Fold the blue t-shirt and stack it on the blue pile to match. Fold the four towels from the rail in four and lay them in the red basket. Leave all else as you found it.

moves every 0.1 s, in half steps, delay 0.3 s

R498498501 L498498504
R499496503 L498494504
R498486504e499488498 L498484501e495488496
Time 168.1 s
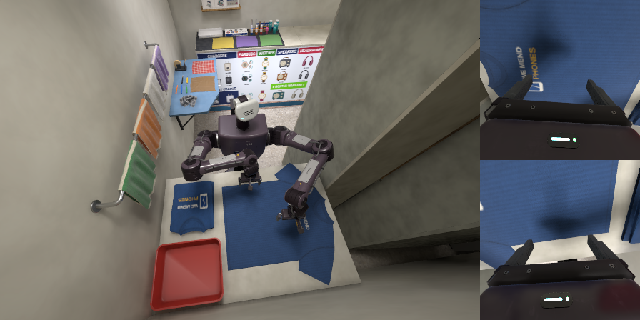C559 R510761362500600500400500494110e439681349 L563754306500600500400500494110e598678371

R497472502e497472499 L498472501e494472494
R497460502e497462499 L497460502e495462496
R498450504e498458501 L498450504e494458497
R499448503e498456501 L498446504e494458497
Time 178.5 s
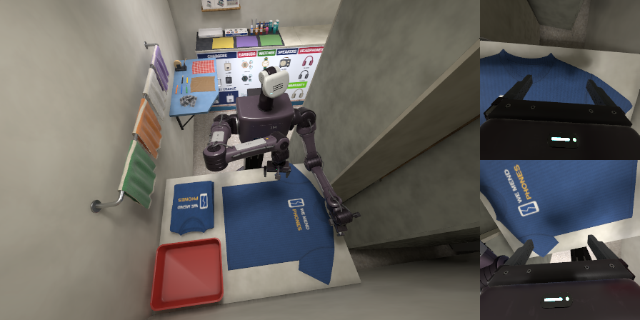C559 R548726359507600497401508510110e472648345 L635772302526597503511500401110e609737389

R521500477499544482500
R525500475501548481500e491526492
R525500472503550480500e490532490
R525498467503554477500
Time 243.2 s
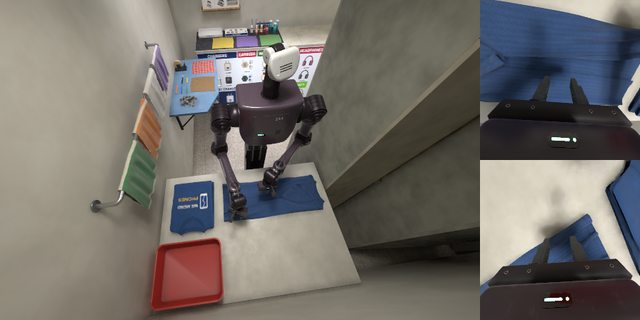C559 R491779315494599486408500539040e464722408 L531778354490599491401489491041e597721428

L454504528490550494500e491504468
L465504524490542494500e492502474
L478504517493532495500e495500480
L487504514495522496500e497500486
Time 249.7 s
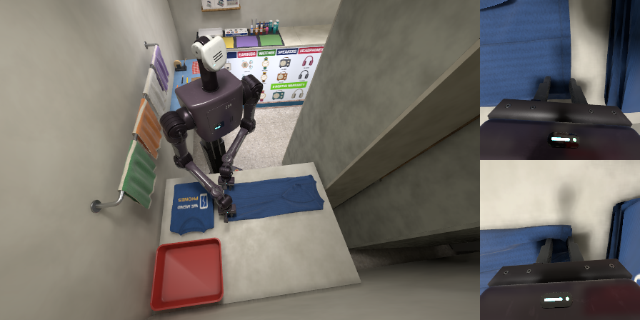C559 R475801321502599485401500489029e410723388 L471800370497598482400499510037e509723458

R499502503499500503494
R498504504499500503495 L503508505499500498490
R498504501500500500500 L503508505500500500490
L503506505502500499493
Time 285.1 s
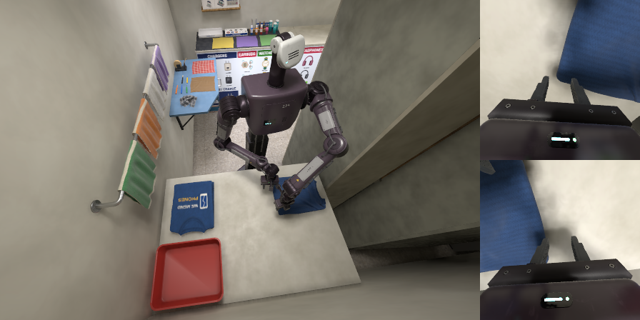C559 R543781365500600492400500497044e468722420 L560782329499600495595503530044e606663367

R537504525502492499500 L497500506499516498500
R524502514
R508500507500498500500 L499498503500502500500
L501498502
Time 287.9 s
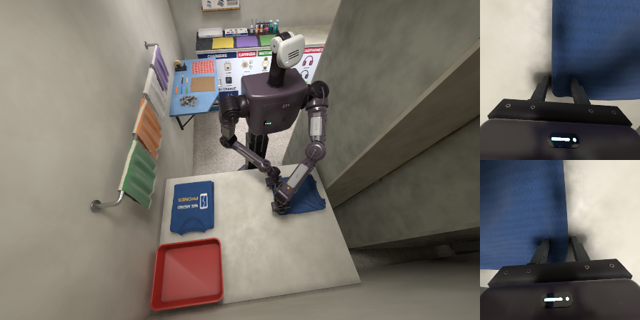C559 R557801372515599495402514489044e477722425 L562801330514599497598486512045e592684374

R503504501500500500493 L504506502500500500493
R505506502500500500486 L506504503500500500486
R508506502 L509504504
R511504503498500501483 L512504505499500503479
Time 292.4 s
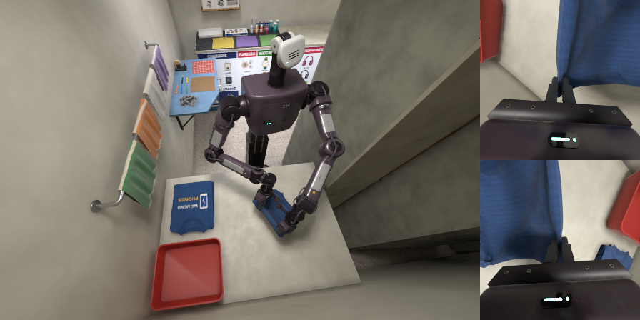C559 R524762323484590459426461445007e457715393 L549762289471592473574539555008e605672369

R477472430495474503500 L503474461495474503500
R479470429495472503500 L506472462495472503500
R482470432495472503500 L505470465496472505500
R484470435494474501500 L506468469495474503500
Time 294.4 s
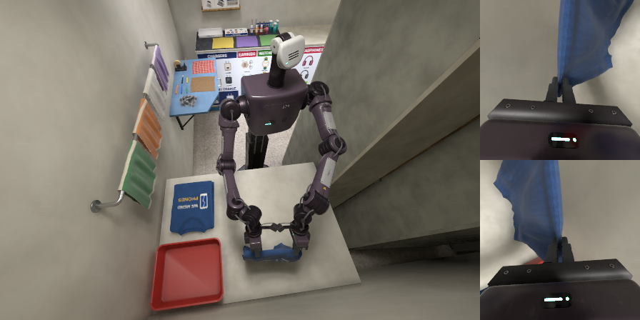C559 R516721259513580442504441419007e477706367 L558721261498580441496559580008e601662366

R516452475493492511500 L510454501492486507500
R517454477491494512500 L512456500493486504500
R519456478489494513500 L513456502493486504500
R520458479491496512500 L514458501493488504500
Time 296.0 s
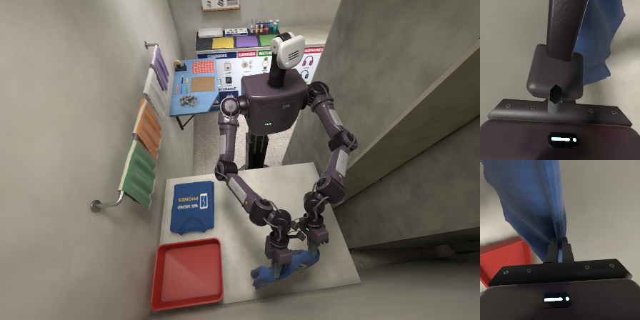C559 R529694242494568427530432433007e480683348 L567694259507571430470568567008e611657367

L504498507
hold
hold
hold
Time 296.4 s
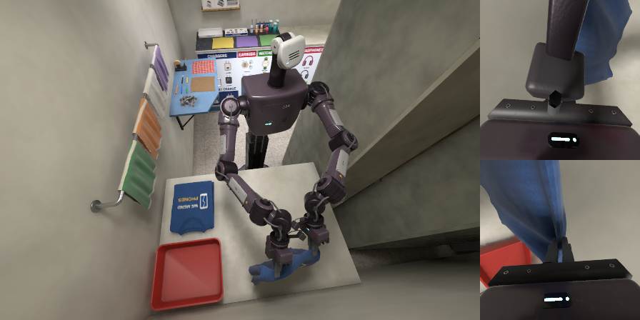C559 R529694242494568427530432433007e480683348 L567694260507571430470568567008e611657367

hold
hold
hold
hold
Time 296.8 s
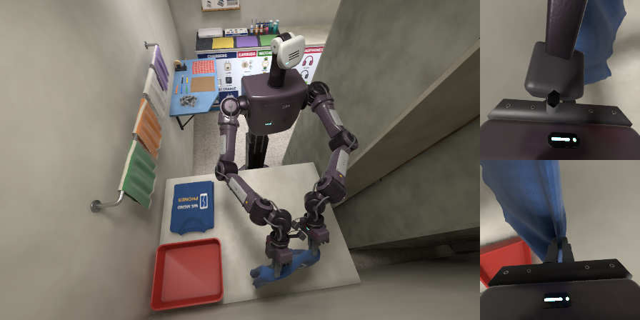C559 R529694242494568427530432433007e480683348 L567694260507571430470568567008e611657367

hold
hold
hold
hold
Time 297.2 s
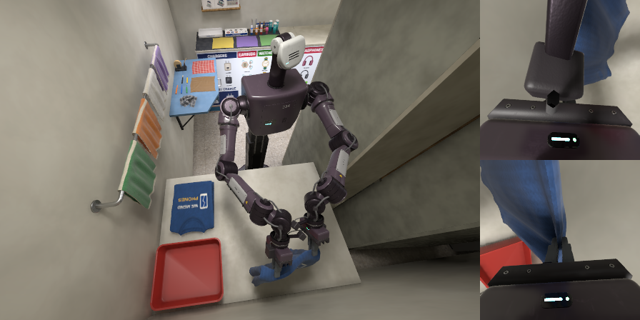C559 R529694242494568427530432433007e480683348 L567694260507571430470568567008e611657367

hold
hold
hold
hold
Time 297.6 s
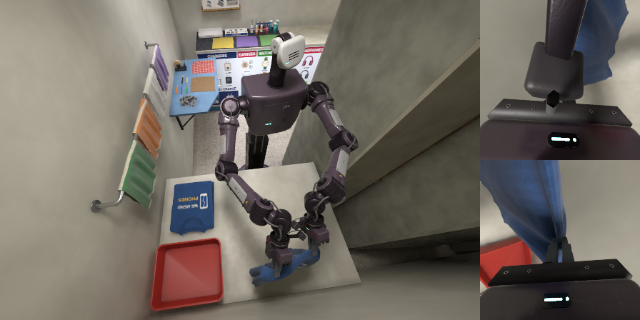C559 R529694242494568427530432433007e480683348 L567694260507571430470568567008e611657367

hold
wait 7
B498500499
B489498496
B475496491
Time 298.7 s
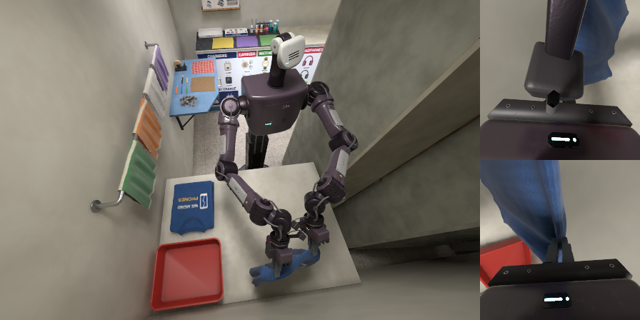C559 R529694242494568427530432433007e480683348 L567694260507571430470568567008e611657367

B461494487
B451493483
B445492481
R499496507 B443492480
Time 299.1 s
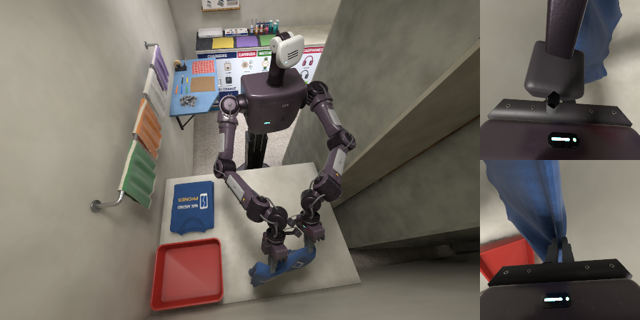C559 R525695246492569428530432432007e476683354 L564696262506572431470567568008e608657371

B447493481
B455494484
L509504492 B466495488
B479497493
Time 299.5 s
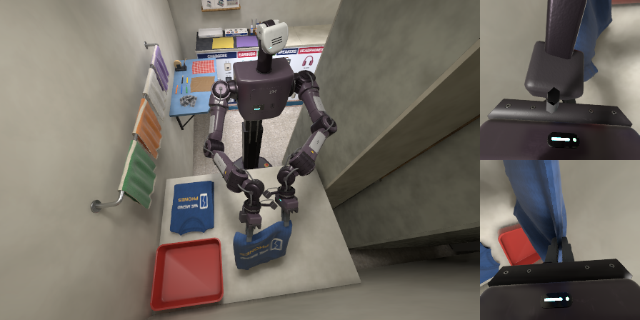C559 R502693275488568428525432431007e463683380 L541693289502571430475568569008e596657389

B494498495
B503492487
B507480470
B509469454
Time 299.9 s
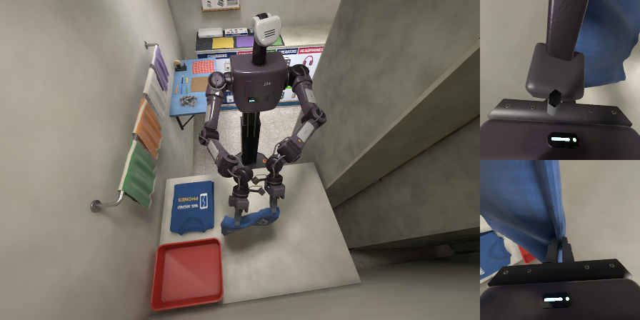C559 R492694288486568428523432431007e455682397 L532694301499571430477568570008e587657402

B509463444
B509461441
B508464447
L514494508498498501500 B507473460
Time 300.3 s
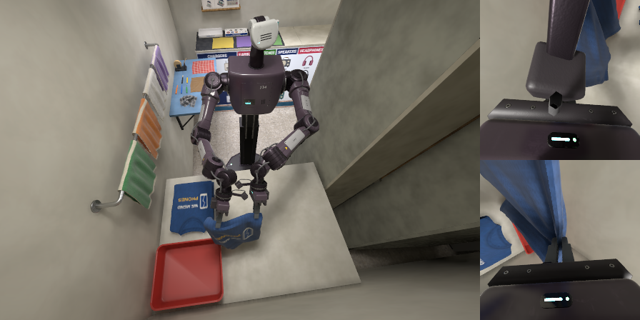C559 R465695286478568431516432428007e441683399 L506695295491572431484568572008e572657393

B504485477
hold
hold
hold
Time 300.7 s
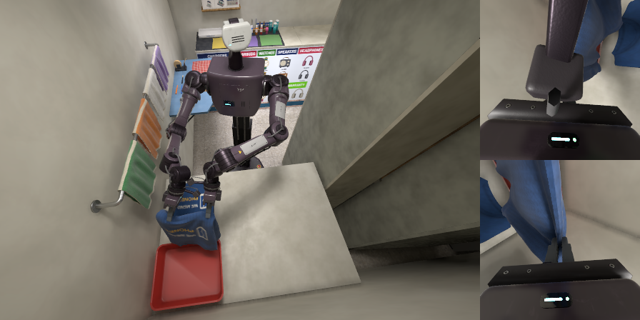C559 R419695293470569434505432427007e412683409 L461694296484571432495568573008e542657381

hold
hold
hold
hold
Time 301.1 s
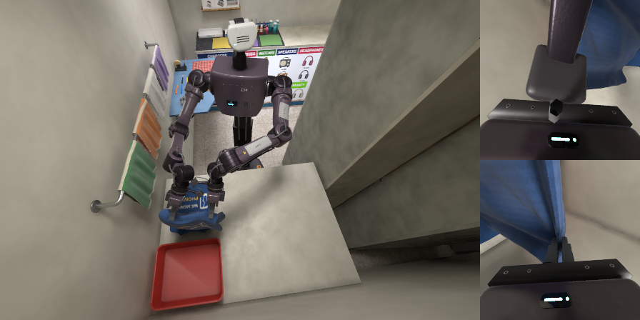C559 R422694293468568434505432427007e411683409 L464694295482571432494568573008e541657381

hold
hold
hold
R500498504 L500498504
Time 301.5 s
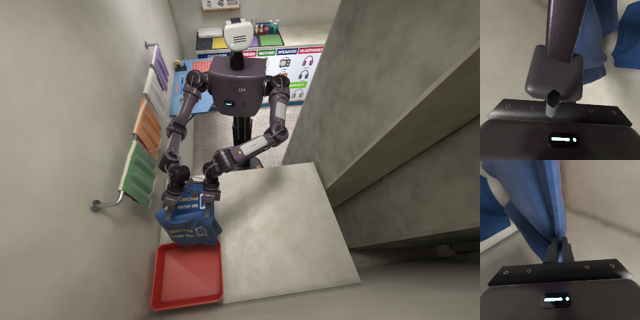C559 R418694293468568434504432427007e410683410 L460694296482571432495568573008e540657381

hold
hold
hold
hold
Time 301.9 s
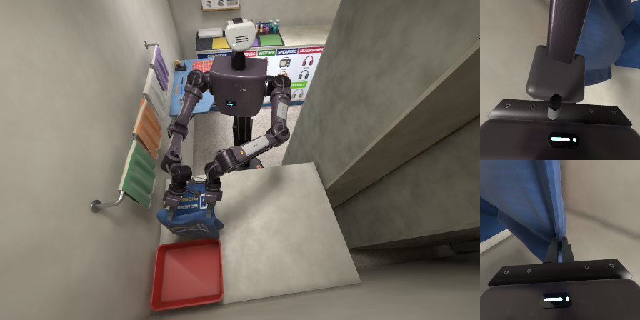C559 R419694293468568434505432427007e411683410 L461694296482571432495568573008e540657381

hold
hold
R502496503
hold
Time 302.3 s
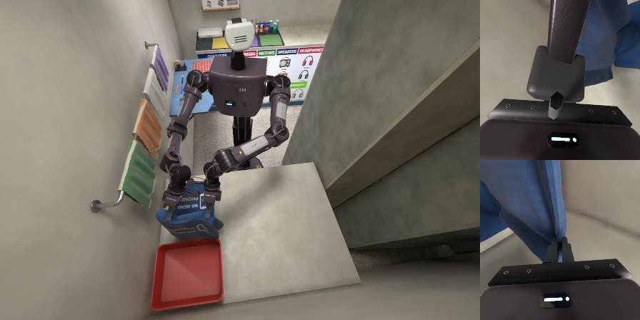C559 R419694293468568434505432427007e410683410 L460694296482571432495568573008e540657381

hold
hold
hold
hold
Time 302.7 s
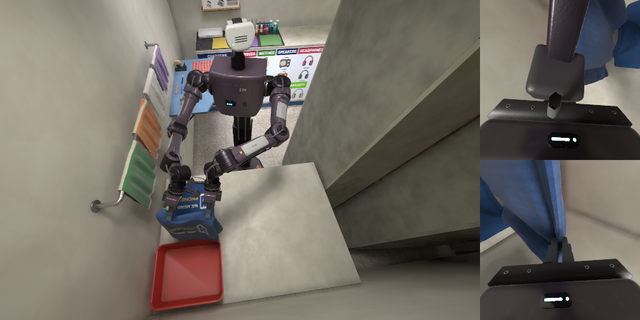C559 R419694293468568434505432427007e410683410 L461694296482571432495568573008e540657381

hold
hold
hold
hold
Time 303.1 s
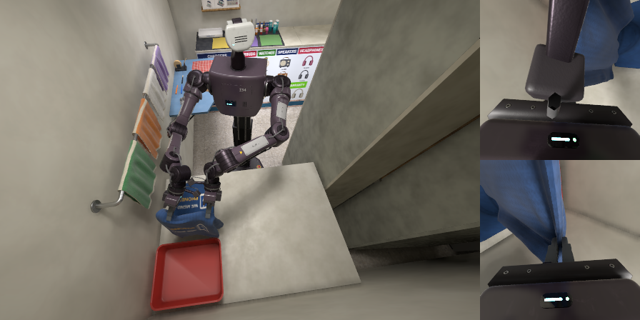C559 R419694293468568434505432427007e410683410 L461694296482571432495568573008e540657381

hold
hold
hold
hold
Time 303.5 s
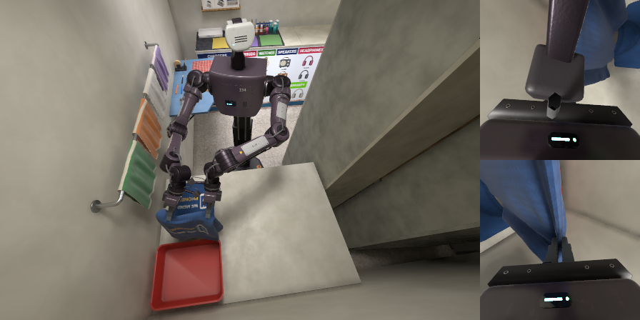C559 R419694293468568434505432427007e411683410 L461694296482571432495568573008e540657381

hold
hold
hold
hold
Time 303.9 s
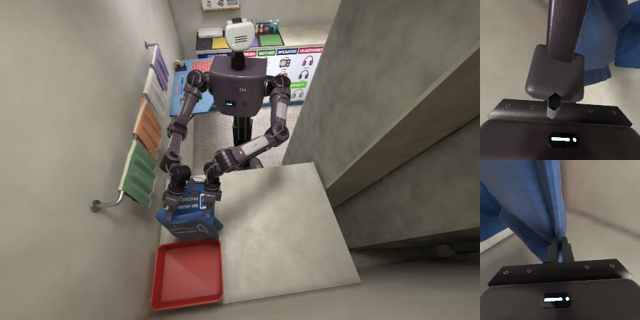C559 R419694293468568434505432427007e411683410 L461694296482571432495568573008e540657381

hold
hold
hold
hold
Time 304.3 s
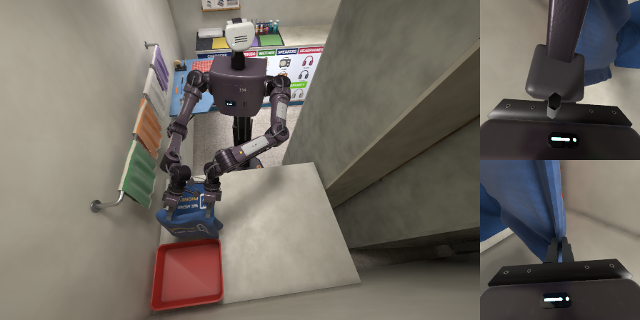C559 R419694293468568434505432427007e411683410 L461694296482571432495568573008e540657381

hold
hold
hold
hold
hold
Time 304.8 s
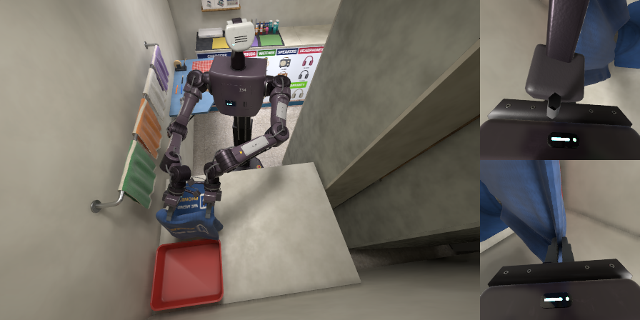C559 R419694293468568434505432427007e410683410 L461694296482571432495568573008e540657381

hold
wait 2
Re513510499
Re521522504
Re520518503
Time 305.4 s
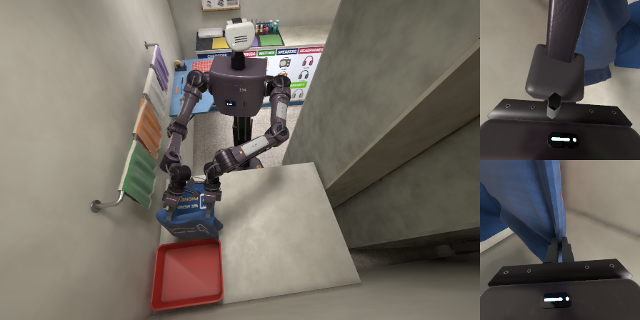C559 R419694293468568434505432427007e410683410 L461694296482571432495568573008e540657381

Re519514501
Re519512501
Re520510498
hold
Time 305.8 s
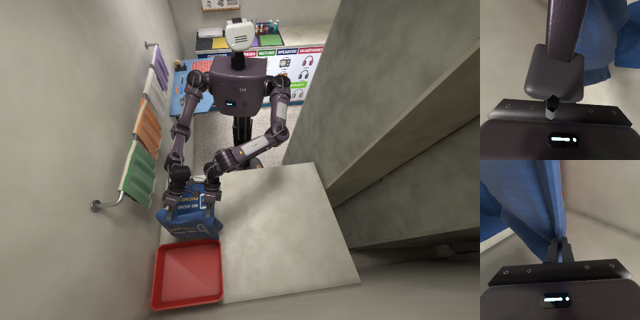C559 R419694293468569434505432427007e414687411 L461694296482571432495568573008e540657381

hold
hold
hold
hold
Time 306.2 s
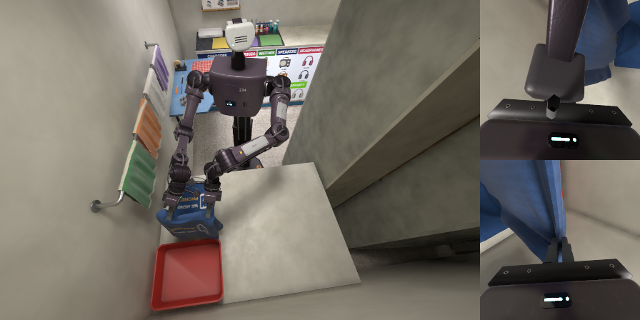C559 R419694293468569434505432427007e417691412 L461694296482571432495568573008e540657381

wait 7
Le493518504
Le492536507
Le491540508
Le490544510
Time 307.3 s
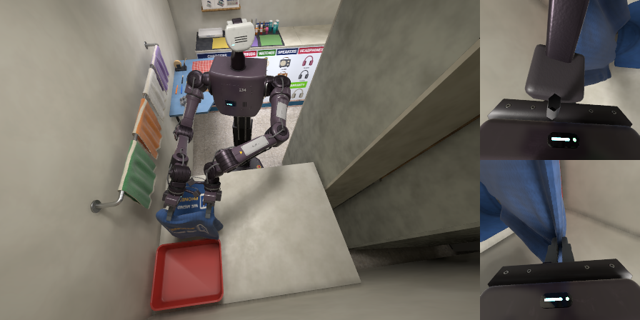C559 R419694293468568434505432427007e417691412 L461694296482571432495568573008e540657381

Le486540512
Le489538513
Le489536513
R501498502 Le487532514
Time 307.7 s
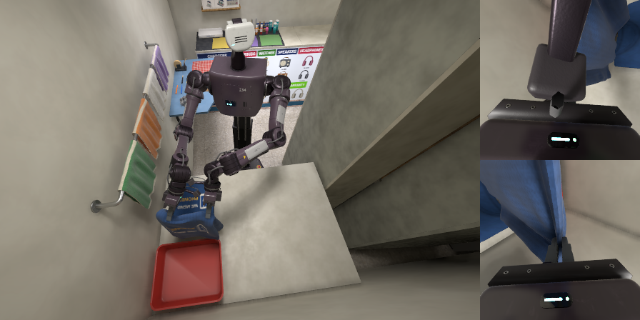C559 R419694293468568434505432427007e417691412 L461694296482571432495568573008e538666383

R490498494499500503500 L492498498497498499500
R477498483498500504500 L478500489
R470502480496500505500 L470502487498496501500
R470506483497500506500e499486489 L471506489498496501500
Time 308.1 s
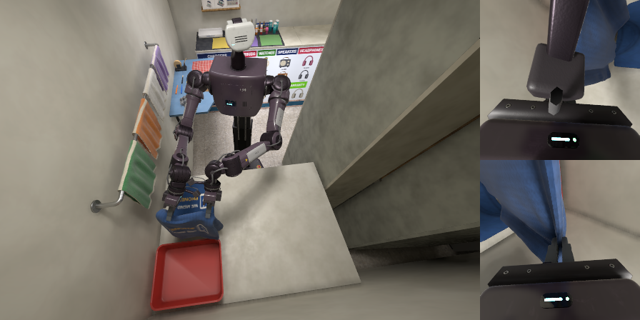C559 R418694293468568434505432427007e417690412 L460694296482571432495568573008e536675386

R472508486 L473506492497496502500
R475510489498500504500 L476508495
R478510494498502505500 L480510497498498501500
R480514497 L480516502
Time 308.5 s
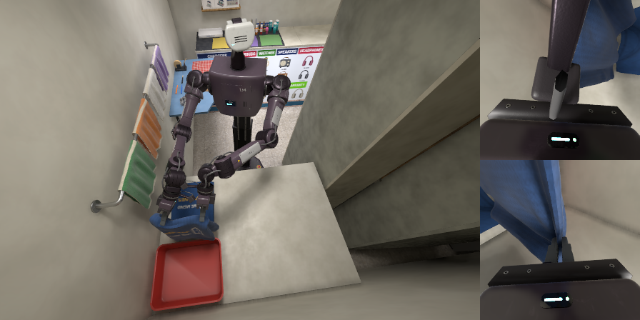C559 R412696288466566433507431428007e415688411 L453696292484571431493569572008e530671386

R482524501499502503500 L481524504
R482532505498502504500 L485532506
R488534511 L491534512
R495532516 L496532518
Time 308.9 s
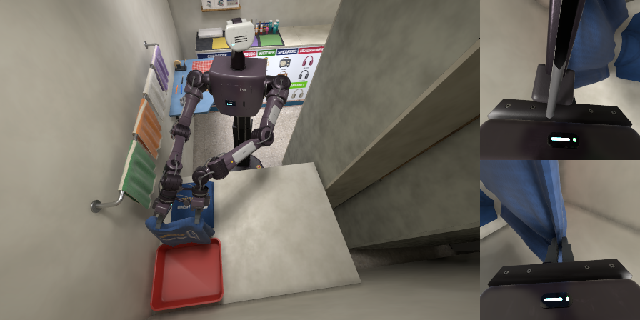C559 R406699286463565433508431428007e414687410 L448700291485570430491569571008e525668387

R500528525 L501526527
R498526533 L502524536500500500500
R498524540 L500524541
R497524543 L500526544
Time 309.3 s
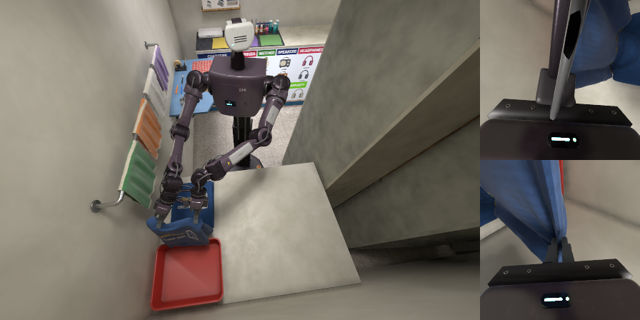C559 R404707288462564433509430429007e412690413 L445707293485570430491570571008e523670388

R496526541 L499526542
R497526539 L498526540
R498528538 L500528537
R497530536 L500530537
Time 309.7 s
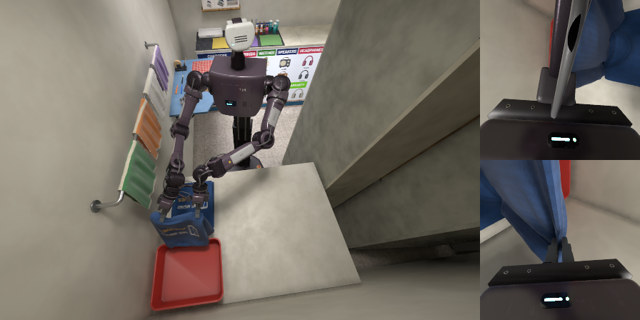C559 R403713297462564433509430429007e408696421 L444713302485570430492570571008e527677389

R497528536 L500528537
R498528538 L498530538
R498530538 L498530538499498498500
R497532536 L500530537
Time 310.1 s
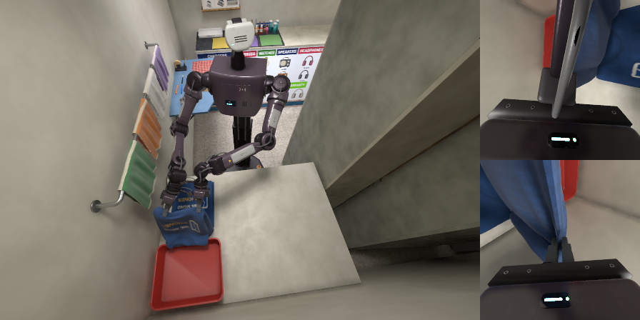C559 R402720304462564433509430429007e404701429 L443720309485570430492570571008e530683391

R497532536502500499500 L498530538
R498530538 L500530537502500499500
R498530538 L500530537502498499500
R497532536500498500500e497514531 L500532537
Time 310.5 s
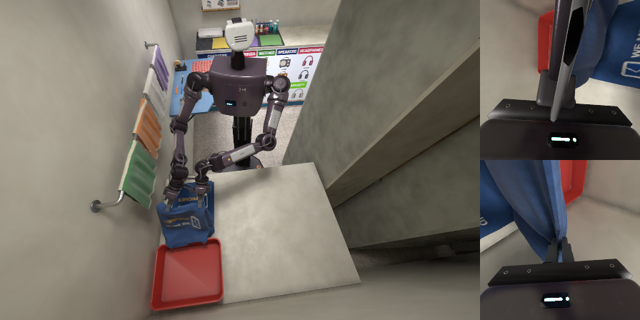C559 R401726311462564433509430429007e401704436 L442727316487570430491570571008e531687393

R497530536 L498530538499498498500
R499530535 L500532537
R497530536499500498500 L498530538499498498500
R497532536 L500530537
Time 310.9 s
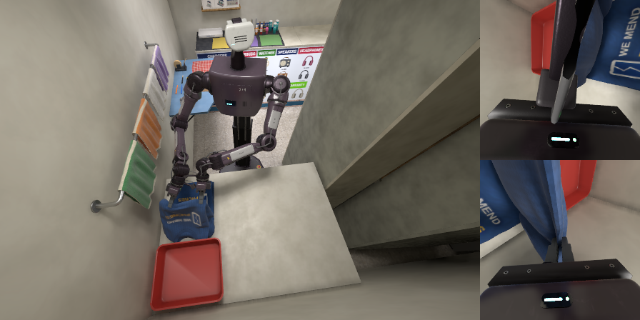C559 R400734319463565433509431428007e399707444 L442734324488570430491569572008e532690395

R497530536 L497530536502500499500
R497530536500498500500 L499530535502498499500
R499530535 L499528535499498498500
R497530536501498497500 L500528537
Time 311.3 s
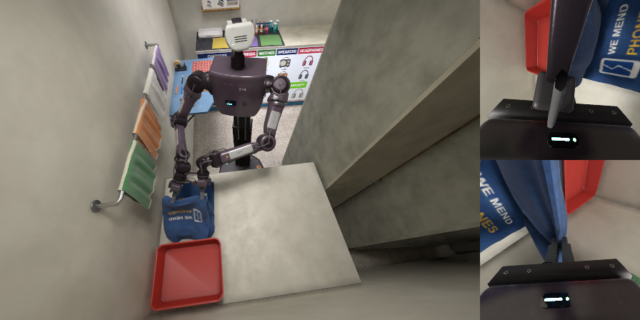C559 R399741327465565433508430429007e397708452 L441741332490570430491570571008e532693397

R499528535 L499530535502498499500
R498528533501498497500 L499530535
R498528533502496496500 L499528535
R498528533502494495500 L498526533499500498500
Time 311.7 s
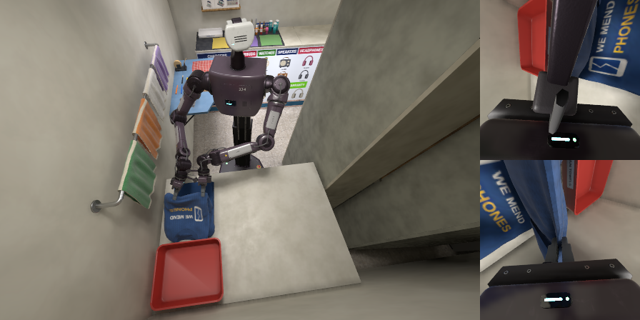C559 R398749335467566432508431429007e395708460 L440749340491571430491570571008e532695399

R498528533502494495500 L498526533501498497500
R498526533502496495500 L500526532
R497524531502494495500 L500526532502498499500
R499526531502494495500 L499526531
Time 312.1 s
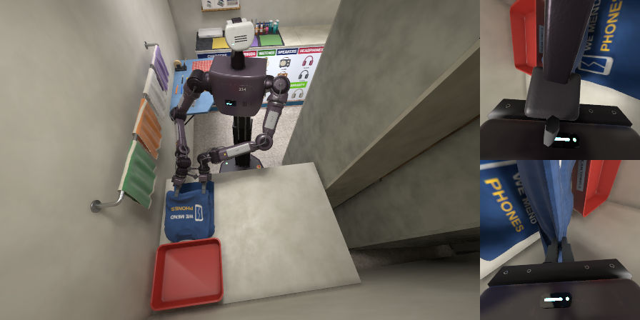C559 R397755341471567432508431428007e393708467 L439755346492571430492569572008e530697401

R501526530502494495500 L499526531502500499500
R498524529502494495500 L501524530502500499500
R498524529503494494500 L500522528502498499500
R498522529503494494500e503500517 L500522528
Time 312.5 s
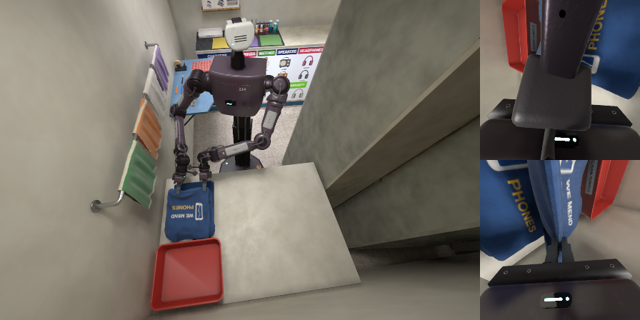C559 R396762349477570432508432427007e392707474 L438762354494572431491568572008e528699403

R500522528502494495500 L500522528502498499500
R501522527502494495500 L500522528
R500520525502494495500 L499520526502500499500
R499518523502496495500 L499518523
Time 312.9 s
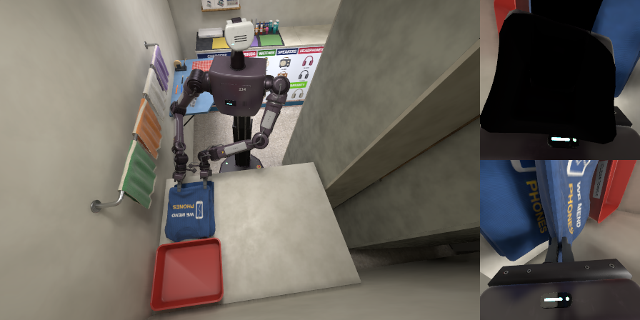C559 R396768355484572432509433427007e392706479 L438768360496573432491568573008e526700406

R499510514 L502510515
R501502506502498499500
L504498502
R503496501
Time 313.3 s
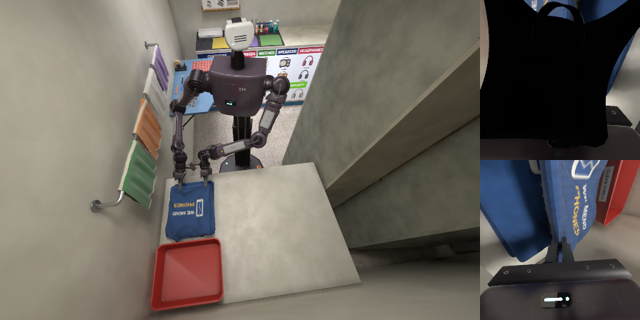C559 R395773360490573432508433426007e391705482 L437773365497574433492567574008e524702408

hold
hold
R499498503 L501496502
R499498503 L498496501
hold
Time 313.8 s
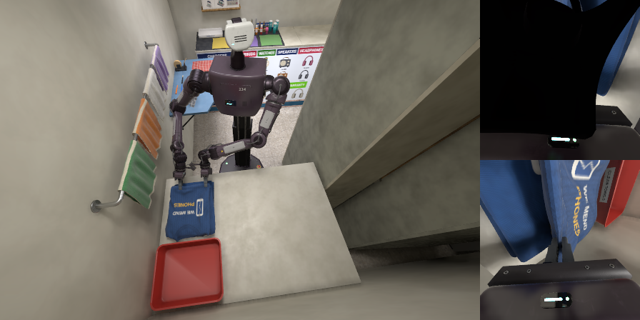C559 R395773360490573433509433426007e391705482 L437773365497574433491567574008e524702409

L501498502
hold
hold
R500502509499500498500 L502502508
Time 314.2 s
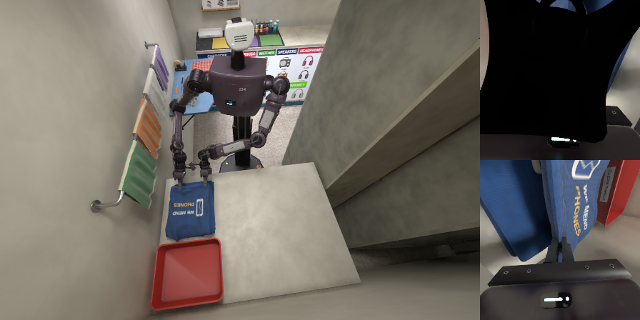C559 R395773360490573433509433426007e391705483 L436773365497574433491567574008e524702409

R501506513498498497500 L502508515499502503500
R501510518500496496500 L502510520498504505500
R501512522501496497500 L501512522500504504500
R502514524501496497500 L501514522500504504500
R502516524500496496500 L502516524498506505500
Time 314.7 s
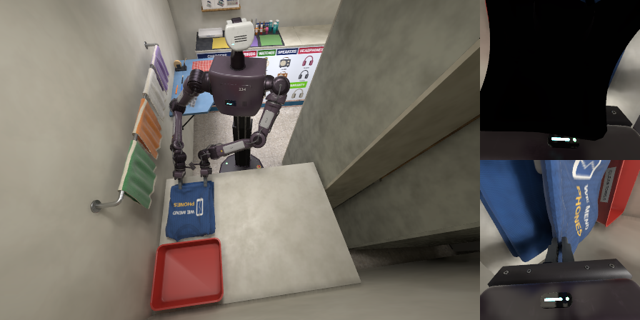C559 R395774361492573432508433426007e390704484 L436774366496574433491567574008e524702409

R500518525502496495500 L502516524498506505500
R500516525502496495500 L500516525500504504500
R500516525500496496500 L500518525500504504500
R500516525500496496500 L500516525500504504500
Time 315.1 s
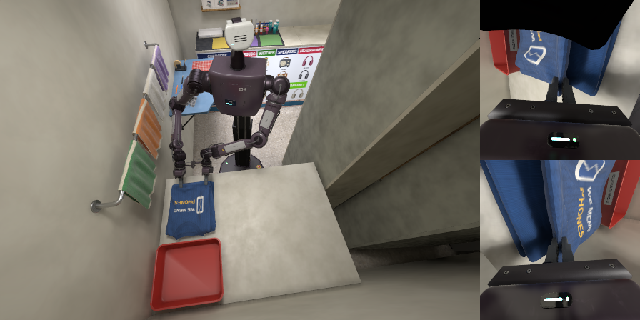C559 R394777366496574432509433426007e390703486 L436777371491573432491567574008e526703409

R501516522501496497500 L501516522500504504500
R500516521501498497500 L503514521
R501512518501498497500 L501512518499502503500
R502508515 L502510515
